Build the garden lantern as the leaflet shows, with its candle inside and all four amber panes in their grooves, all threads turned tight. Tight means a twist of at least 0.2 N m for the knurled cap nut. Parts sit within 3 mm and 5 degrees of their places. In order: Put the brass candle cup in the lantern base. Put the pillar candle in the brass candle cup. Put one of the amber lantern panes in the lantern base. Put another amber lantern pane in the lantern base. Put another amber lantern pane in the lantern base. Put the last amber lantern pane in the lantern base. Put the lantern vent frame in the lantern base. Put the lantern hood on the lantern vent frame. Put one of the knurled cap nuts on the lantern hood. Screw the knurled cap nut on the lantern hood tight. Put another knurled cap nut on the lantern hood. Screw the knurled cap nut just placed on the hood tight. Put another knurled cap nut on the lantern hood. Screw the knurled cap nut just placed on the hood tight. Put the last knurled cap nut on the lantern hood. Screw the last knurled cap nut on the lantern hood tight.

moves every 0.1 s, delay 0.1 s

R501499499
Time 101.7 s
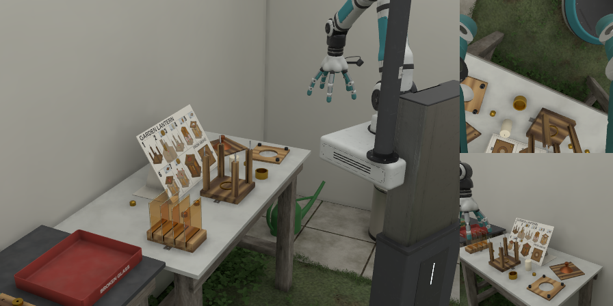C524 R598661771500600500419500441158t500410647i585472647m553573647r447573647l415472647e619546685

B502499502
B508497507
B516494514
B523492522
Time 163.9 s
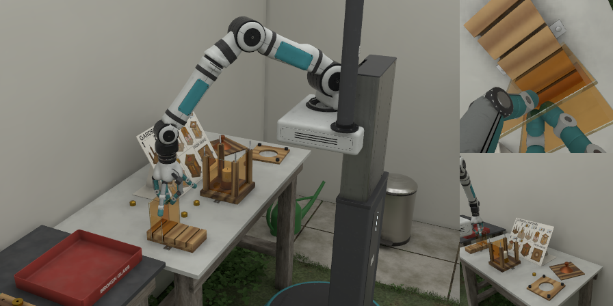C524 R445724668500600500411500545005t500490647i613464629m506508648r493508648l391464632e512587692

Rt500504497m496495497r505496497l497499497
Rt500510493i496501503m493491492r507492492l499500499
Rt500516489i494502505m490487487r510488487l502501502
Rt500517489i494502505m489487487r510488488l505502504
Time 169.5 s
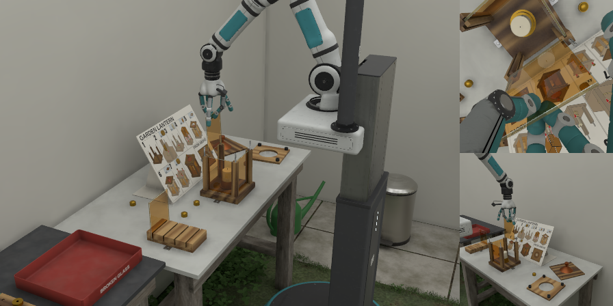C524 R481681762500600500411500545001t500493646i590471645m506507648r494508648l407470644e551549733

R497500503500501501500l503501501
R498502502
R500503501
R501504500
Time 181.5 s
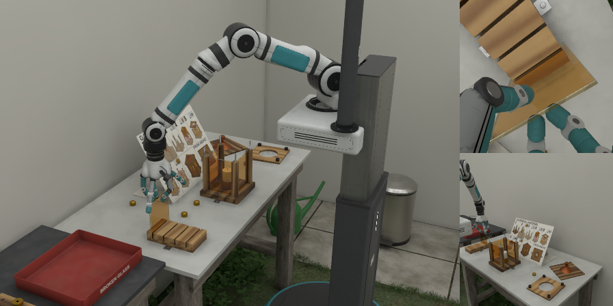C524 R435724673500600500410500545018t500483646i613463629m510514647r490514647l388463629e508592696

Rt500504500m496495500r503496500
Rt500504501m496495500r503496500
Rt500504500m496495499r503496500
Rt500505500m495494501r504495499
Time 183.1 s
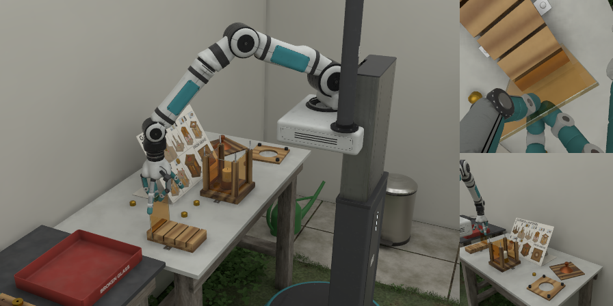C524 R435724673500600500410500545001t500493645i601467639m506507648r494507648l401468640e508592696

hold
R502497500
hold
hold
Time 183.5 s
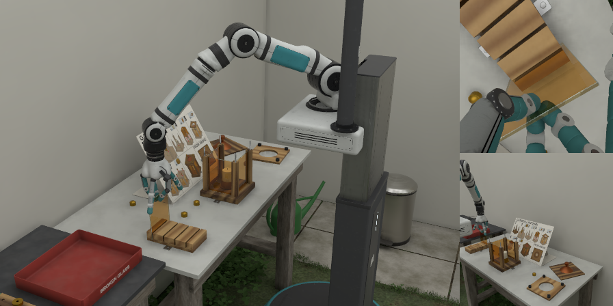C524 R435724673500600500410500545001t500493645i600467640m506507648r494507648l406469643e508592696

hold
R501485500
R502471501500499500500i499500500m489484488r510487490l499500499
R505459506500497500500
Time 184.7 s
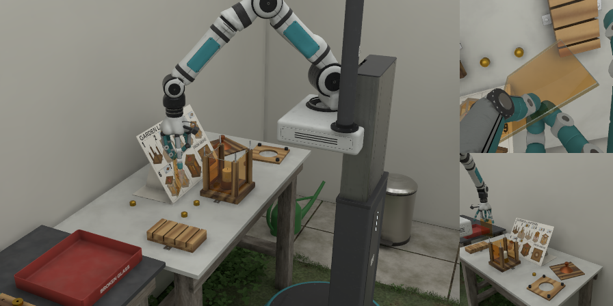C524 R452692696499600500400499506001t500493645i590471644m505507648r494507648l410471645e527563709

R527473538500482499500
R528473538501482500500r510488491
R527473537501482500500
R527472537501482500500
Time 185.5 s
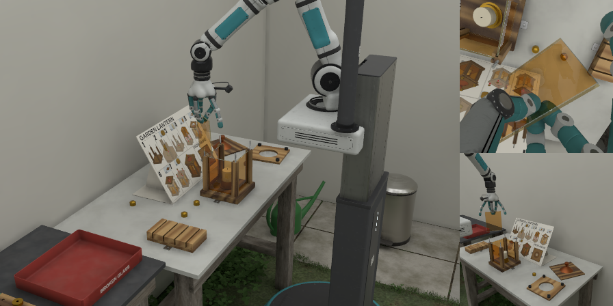C524 R474670728500600499412499453001t500493645i589471645m505507648r494507648l411471645e554547721

R527494537501482500500
R527500537501482499500
R527502538501482499500
R527504538500482500500
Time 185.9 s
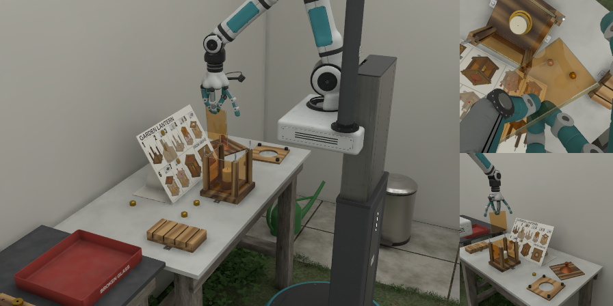C524 R486668744500600500428500431001t500493645i589471645m505507648r494507648l411471645e564544724

R527504537500482500500t500515490m488484487r510489491
R526507536501482500500
R524510533501484500500
R517516524501489500500
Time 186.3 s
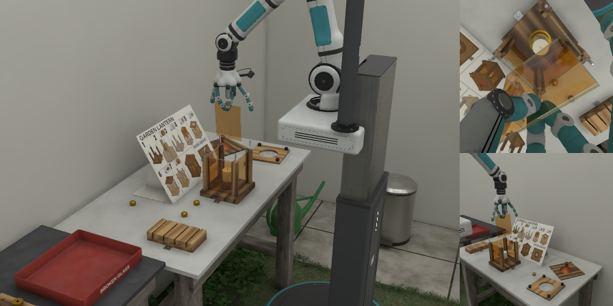C524 R496671760499600499448499414001t500493645i589471645m505507648r494508648l411471645e568543727

R510520513501494500500
R504517505
R502510501
R502505500
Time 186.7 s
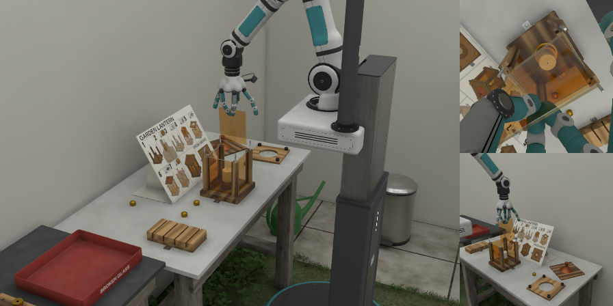C524 R500679765500600500455500410001t500493645i589471645m505507648r494508648l411471645e564545730

R501503500
R501501500
Rt499515490m487483486r509489492
hold
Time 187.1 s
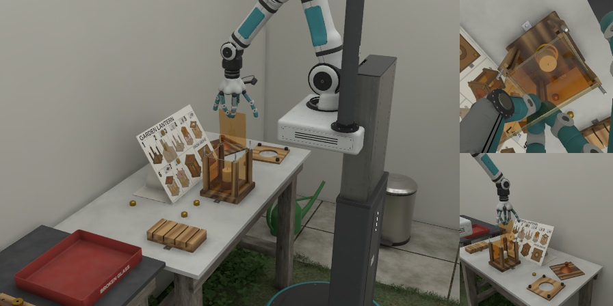C524 R500680765500600500455500411001t500493645i589471645m505507648r494508648l411471645e563545731

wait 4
R502500500
hold
R501499500
hold
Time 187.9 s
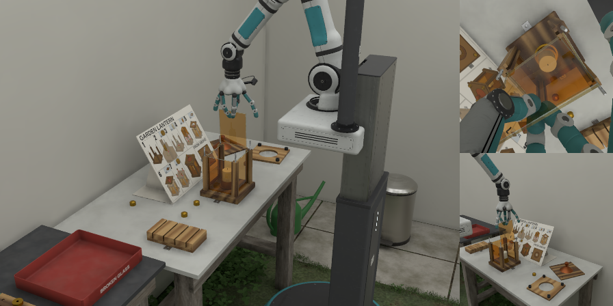C524 R500681765500600500455500411001t500493645i589471645m505507648r494508648l411471645e563545731

hold
R502501502500500499500t499515490r509490492
R503502504
R503503504
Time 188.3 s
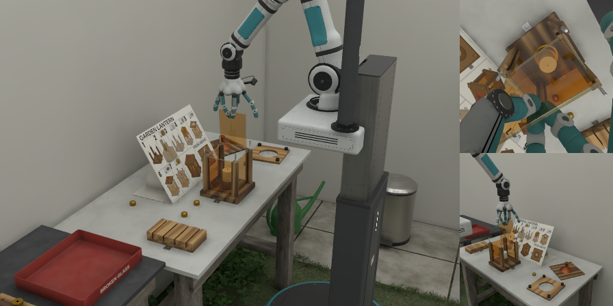C524 R500681765501600500455500411001t500493645i589471645m505507648r494508648l411471645e562545731

R502503503499501500500
R502504501
R502504500500500500500
R502505500
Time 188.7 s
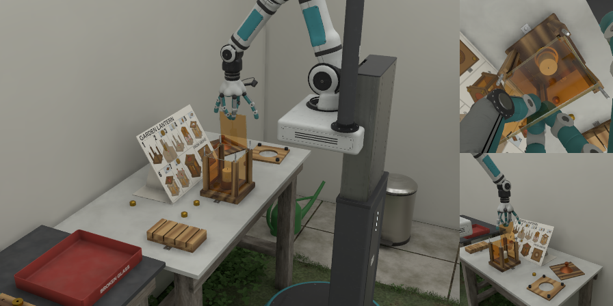C524 R500683766501600499455500411001t500493645i589471645m505507648r494508648l411471645e561546733

R501505500
hold
Rt499515490m486482485r509491493
hold
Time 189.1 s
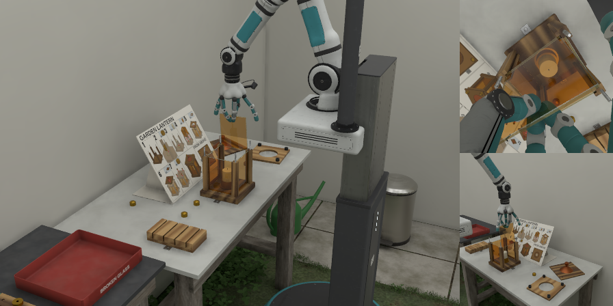C524 R500685766501600499455500411001t500493645i589471645m505507648r494508648l411471645e559546733

R502499500
hold
R503505503
R504514507t499515490
R505525508t499515490m488483486r511485488
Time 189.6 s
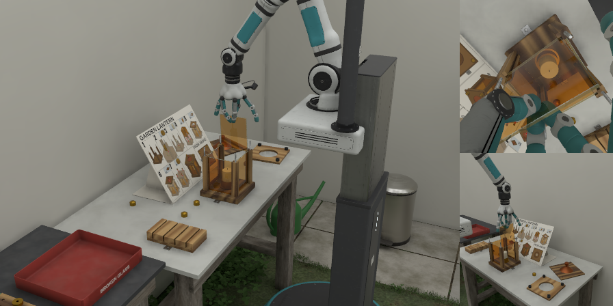C524 R501687767501600499455500411001t500493645i589471645m505507648r493508648l411471645e559547734

R504534506
R503542503t499515490m487483486r512486489
R502547502
R501544501
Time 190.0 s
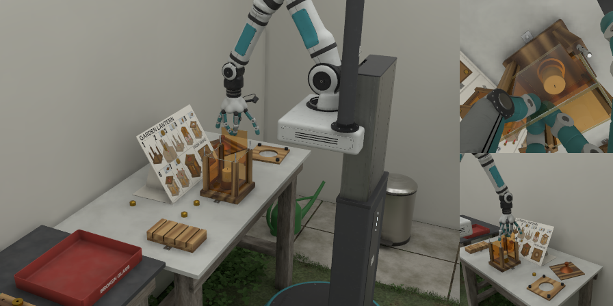C524 R502703769501600499455500411001t500493645i589471645m505507648r494507648l411471645e548552741

R501537500
R502527500
R501518500t499515490m488483487
R501510500
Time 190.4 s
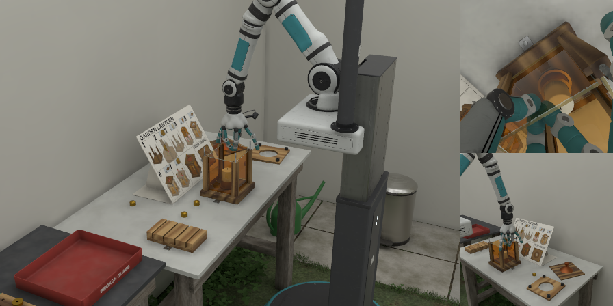C524 R502719769501600499455500411001t500493645i589471645m505507648r494507648l411471645e536562748

R501506500
hold
R501500501t499515490r513487488
hold
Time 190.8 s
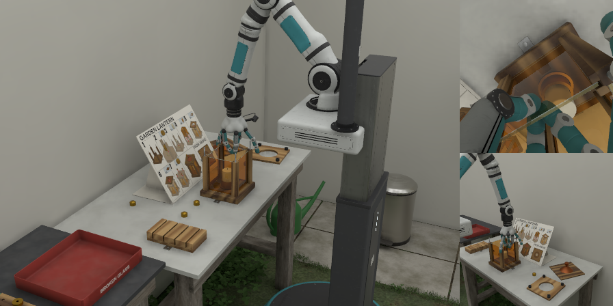C524 R502721769501600499455500411001t500493645i589471645m505507648r494507648l411471645e534564750

hold
Rt499514491m489485488r511488490
R501500500500501500500t500506496m495493495r505494496
Rt500499500m500500501r500500501
Rm500501500r500501500
Rm500501500r500501500
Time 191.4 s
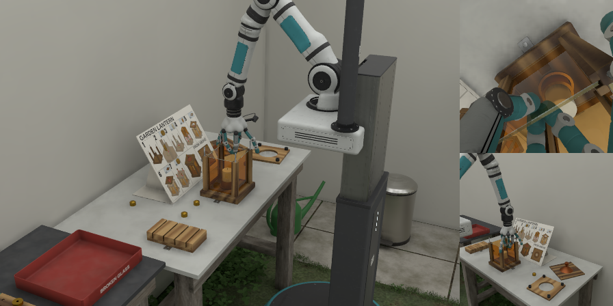C524 R502721769501600499454500411004t500492646i589471645m506508649r493509649l411471645e534564750

Rt500499500m500500499r500500499
Rt500498500i503499499m501501499r499501499l497499499
Rt500494500i507498497m503504499r497504499l493498497
Rt500490500i515495492m504506499r497505499l487496492
Rt500493501i515495490m503505499r498504499l484495489
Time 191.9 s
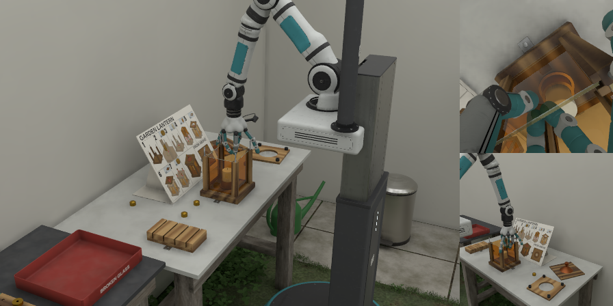C524 R502721769501600499454500411008t500489646i592470644m508510648r492510648l408470644e534564750

Rt500499500i513496491m500501499r500500499l486495489
R501491500t500499501i510497492m501502500r499502500l489496491
R501478500t500496500i507498494m503504500r497504500
R504467505t500491500i505498496m505507500r495507500l496499497
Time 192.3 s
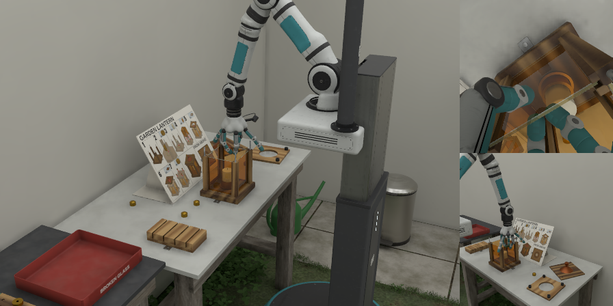C524 R502720769501600499454500411017t500483646i608465634m510513647r490513647l392465633e535563749

R507461511t500489500m506509500r494509500l498499498
R513470523t500489500m507510500r493510500
R519490535500499500500t500489500m507510500r493510500
R522507543t500490500m507509500r493509500
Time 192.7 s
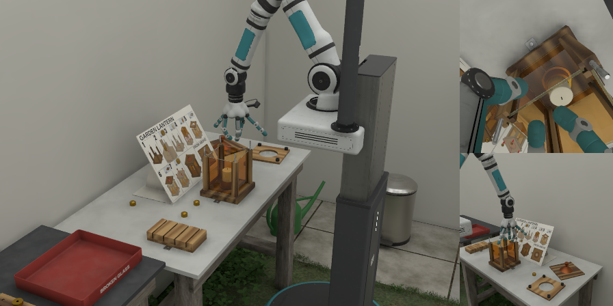C524 R505706774501600499454500411038t500472646i613463629m516522647r484521647l388464630e546555746

R523516544500499500500l499500500
R523519543501499500500t500497500
R524520542501499500500
R524519542501498500500
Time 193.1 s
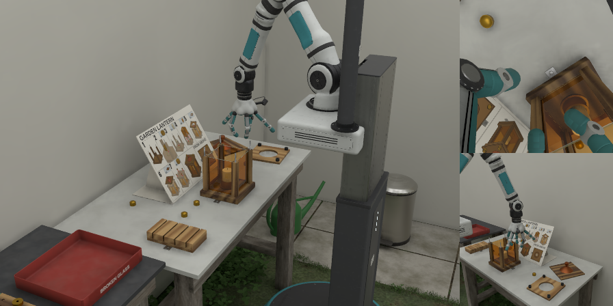C524 R514712792500600499455499410059t500462646i613463629m522530647r478530647l387463629e547559758

R523519542
R523519542501499500500
R523519542501499500500
R522519542
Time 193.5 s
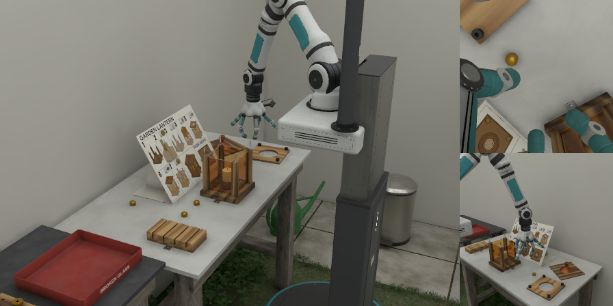C524 R524720811500600499457499410060t500462646i613463629m523531647r478530647l387463629e550567772

R522519542501499500500
R523519542
R523519541501499500500
R522519541501498500500
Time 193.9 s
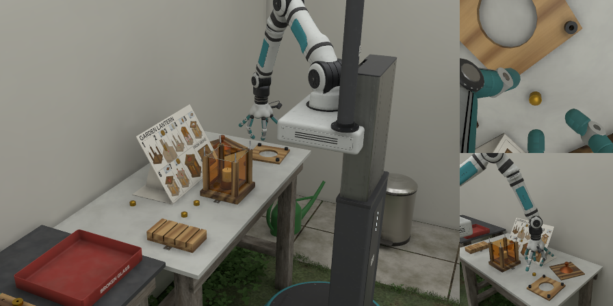C524 R533729829500600499459499409060t500462646i613463629m523531647r478530647l387463629e554578784

R522519541
R522518541501499500500
R521518539
R518517532
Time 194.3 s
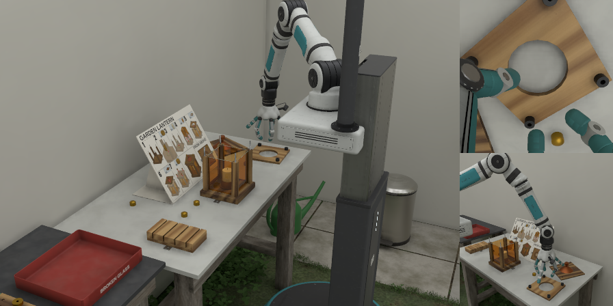C524 R543738848500600499461499408060t500462646i613463629m523531647r478530647l387463629e560590794

R513517523501499500500
R507512512
R503505504
hold
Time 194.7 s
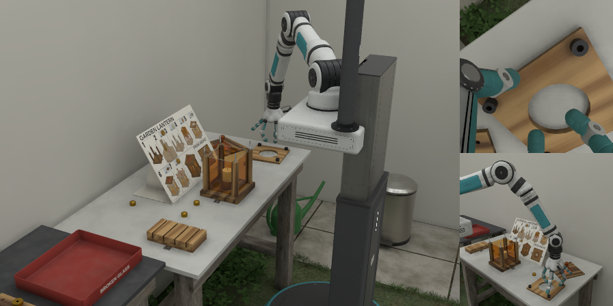C524 R548745859500600499462499408060t500462646i613463629m523531647r478530647l387463629e564600800

hold
hold
hold
R500498498
R499498497
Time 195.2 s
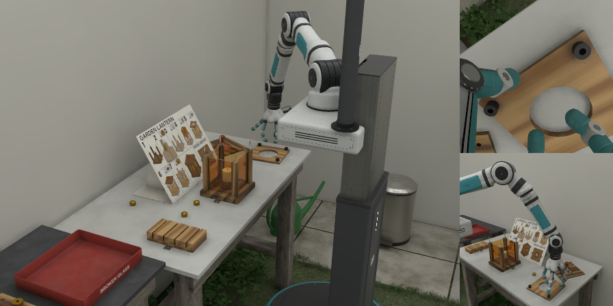C524 R548745859500600500462500408060t500462646i613463629m523531647r478530647l387463629e564600800

hold
hold
R500500499
R500508499
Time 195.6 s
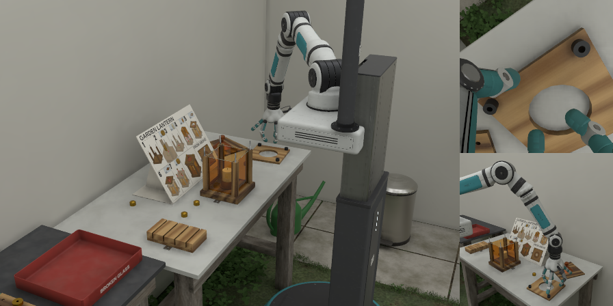C524 R548745859500600500462500408060t500462646i613463629m523531647r478530647l387463629e563600800

R500518499
R500524499
R500524500
R500520499
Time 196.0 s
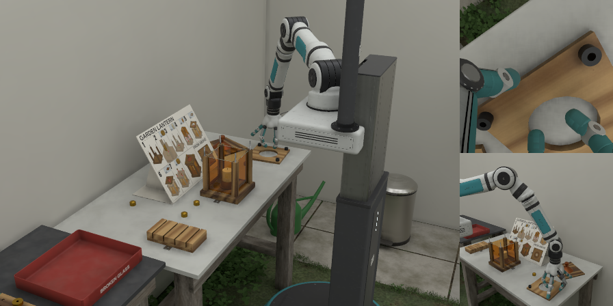C524 R548753859500600500462500408060t500462646i613463629m523531647r478530647l387463629e563606802

R500513499
R500506499
hold
hold
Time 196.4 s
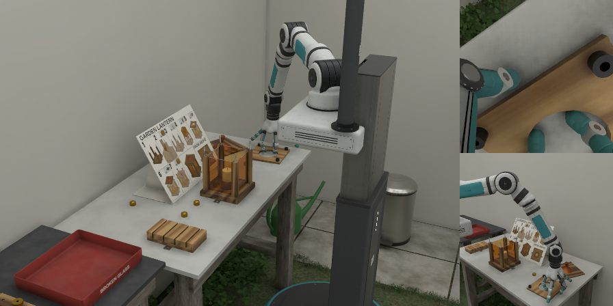C524 R548758859500600500462500408060t500462646i613463629m523531646r478530646l387463629e562611803

Rt500503500m498498500r502497500
Rt500506500m496495500r504495500
Rt500510500m494492500r506492500
Rt500511500m493491500r507490500
Rt500512500m493491500r507490500
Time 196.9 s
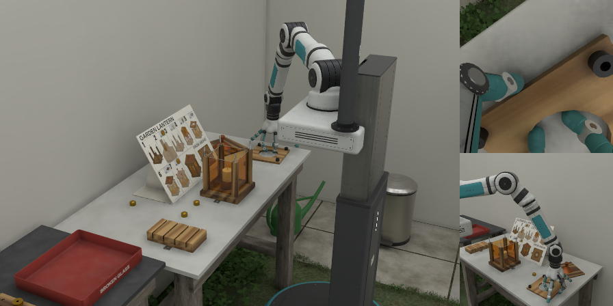C524 R548758859500600500462500408047t500469647i613463629m519526646r482526647l387463629e562611803

Rt500498500m493491500r507490500
Rt500504498m499498499r502497498
Rt500513493i497501503m496493495r506491494l503501503
R502500498t500523488i494502505m494490492r508488491l506502505
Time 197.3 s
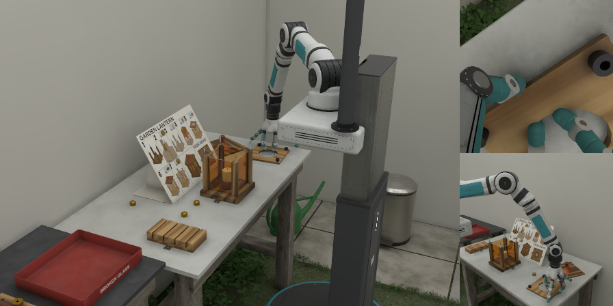C524 R547758859499600500462500408037t500471647i613463629m514520647r485520647l387463629e562611803

R501487496t500523488i494502505m493487492r508486491l506502505
R498472493i494502505m493486492r508484491l506502505
R491462482500501500500i494502505m493485492r507483491l506502505
R486460470i494502505m494485492r506483491l506502505
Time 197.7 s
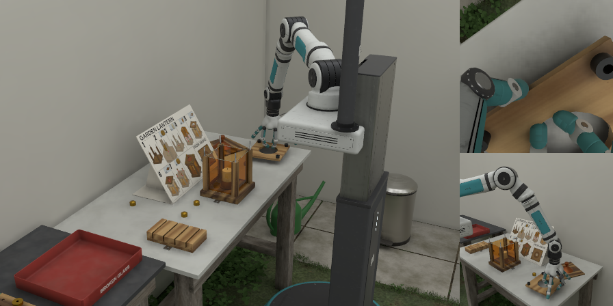C524 R547751857500600500462500408035t500474646i606465635m514521645r487521646l394466635e562606802

R483460464i494502504l506502504
R482461462500501500500i494502504m494484492l506502504
R482462462
R482461463499501500500i495502503m495484492r505482491l505502503
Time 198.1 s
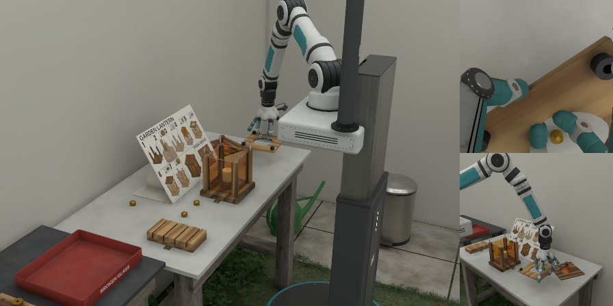C524 R539734842500600501460501408035t500474646i599468640m514521645r487521646l401468640e558587792

R481461462
R481461462
R482461462499501500500i497501502m496484493r504482492l503501502
R482461463
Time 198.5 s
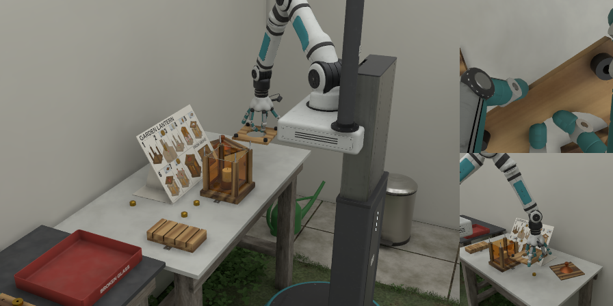C524 R531718826500600501459501409035t500474646i595469643m514521645r487521646l405470643e556571778

R482462463
R482463462499501500500
R480470459
R478478455i501500499m497483492r504481491l500500499
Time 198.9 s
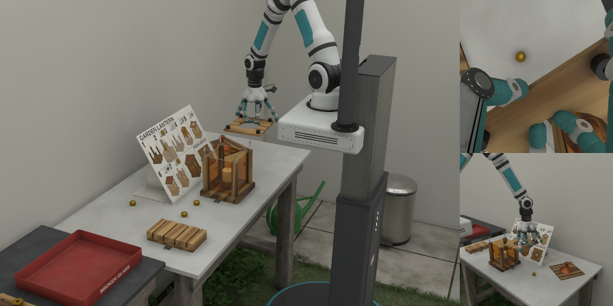C524 R523702809500600501458501409035t500474646i593470644m514521645r486521646l407470644e556558762

R476484453499501501500
R476488452
R476490451499501500500i498500501r503481491l503501501
R476491451499501500500
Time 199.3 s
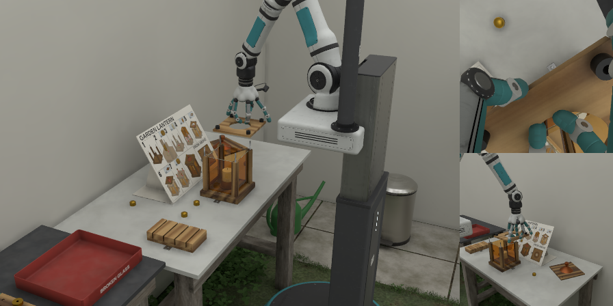C524 R513696789500600501457501410035t500474646i593470643m514521645r486521646l408470643e556551748

R477497453
R479506458499501501500m498483492
R486516472
R493522486
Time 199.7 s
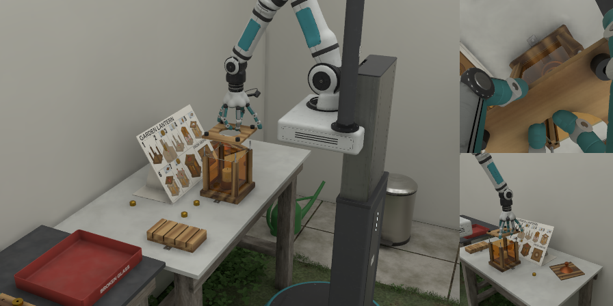C524 R503696770500600501455501411035t500474646i591470645m514521645r486521646l410471645e553550739

R498516496m499483493r503481491
hold
hold
R502499500499500500500
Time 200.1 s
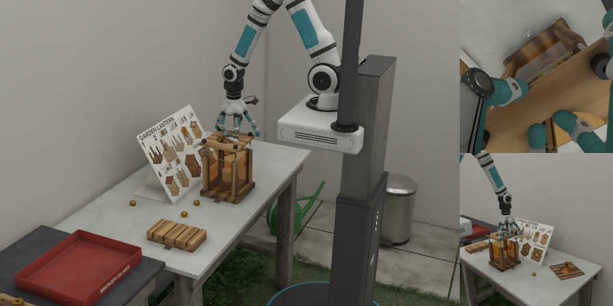C524 R502702768500600501455501411035t500474646i591470645m514520645r486520646l411471645e548552741

Rm499483493r502481491
hold
hold
hold
R502499500m500483493r501481492
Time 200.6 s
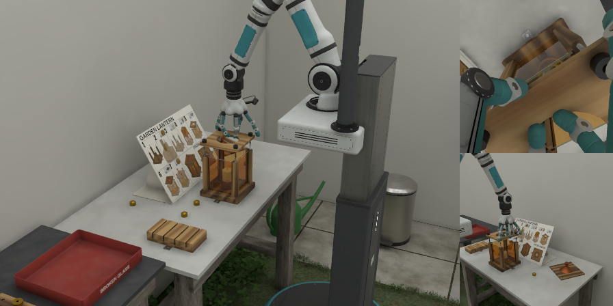C524 R502702768500600500455500411035t500474646i591470645m514520645r486520646l411471645e547552741

R503499501
hold
hold
hold
R500500500
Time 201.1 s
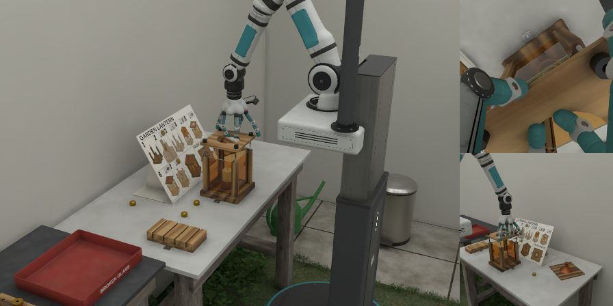C524 R502702768500600500455500411035t500473646i591470645m514520645r486520646l411471645e548552741

R500502501499500501500m501483494r500481492
R500504501
R500505501
R501504501
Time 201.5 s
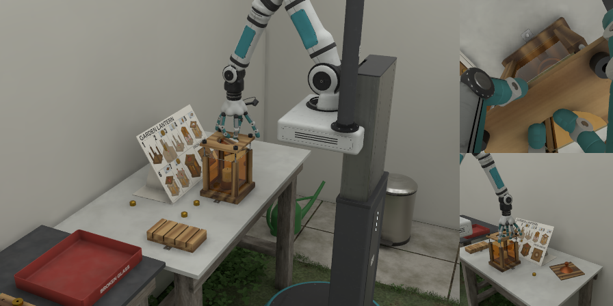C524 R501704768500600499455499411035t500473646i591470645m515520646r486520646l411471645e547553742

R501504500
R501505500
R501505500
R501503500m502483493r499480492
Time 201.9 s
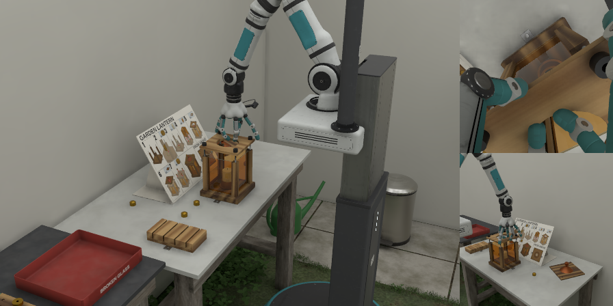C524 R501706768500600499455499411035t500473646i591470645m515520646r486520646l411471645e545554743

R501501500
hold
hold
R502507501
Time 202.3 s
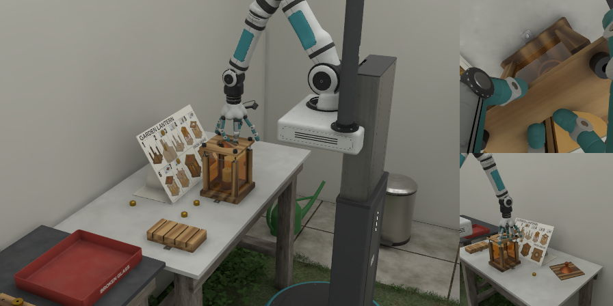C524 R501707768500600499455499411035t500473646i591470645m515520646r486520646l411471645e544555743

R502515501
R501517500
R501514500
R501508500
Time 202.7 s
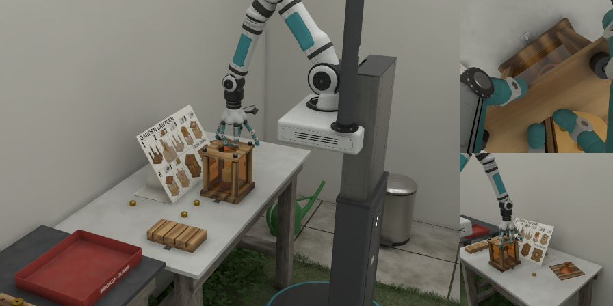C524 R501713768500600499455499411035t500473646i591470645m515520646r486520646l411471645e540558746

hold
Rm503484494r498481492
hold
Rt500517492m499490496r502487495
R501500500500501500500t500506498m501496499r500495499
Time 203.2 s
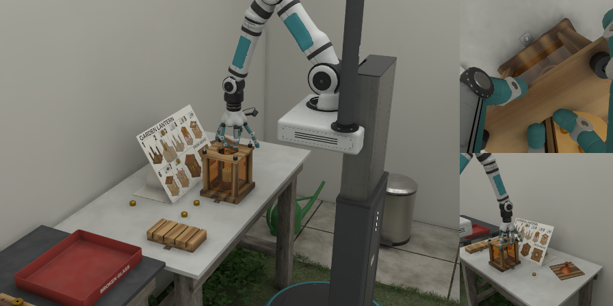C524 R501715768500600499455499411035t500473646i591470645m515520645r485520646l411471645e538559747

Rt500499500m501500500r499500500
R501500500500501500500m501500500r499500500
Rt500499500m501501500r499500500
Rr499500500
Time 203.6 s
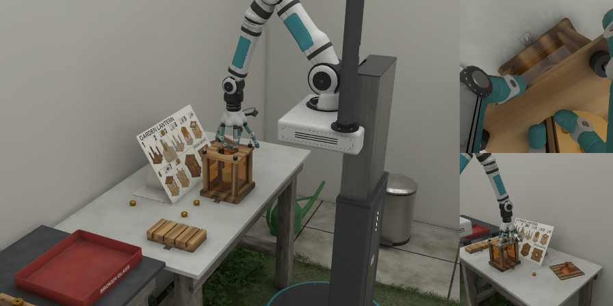C524 R501715768500600500454500411038t500470647i591470645m515521646r486521646l411471645e538560747

R502499500t500498500m502502500r497502500
Rt500493499i507498496m505506500r493507500l492497496
Rt500492500i513496492m505507501r492509500l487496493
Rt500496500i513496492r495506500l487496492
R501497501i512496492r499503500l487496491
